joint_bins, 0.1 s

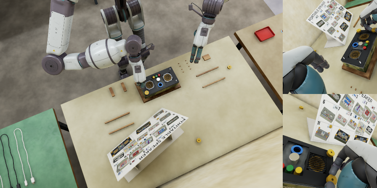R joints 35 39 -62 133 6 -105 84, 453 -94 75, 0 1 -100, 94 -33 0, 8, tips 26 38 133, 27 76 136, 9 56 78. L joints 14 66 -18 138 56 -66 17, 446 243 192, 1 1 -100, -81 58 0, 119, tips 21 14 152, 29 -129 154, 6 -130 155. Torso joints 568. Base. Camera 861 -262 1185, -29 12 -95, 41 91 -1

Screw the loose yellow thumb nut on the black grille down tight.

128 128 128 128 128 128 128 17 128 127 129 128 130 128 128 128 128 128 128 128 128 128 128 128 255 128 128 128 128 128 128 128 128 128 128 128 128 128
